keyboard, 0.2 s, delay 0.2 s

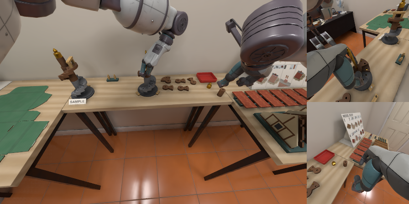R 314 269 343, -8 95 31, 98 2 18, 27, tips 24 25 133, 25 91 135, 9 55 93. L -35 313 503, -25 94 22, 43 -10 90, 17, tips 25 -32 133, 26 -83 135, 9 -56 79. Base. Camera 432, 0 73 68, 100 0 0

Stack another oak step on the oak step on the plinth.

L> thumb 0 2 0 index 0 -2 0
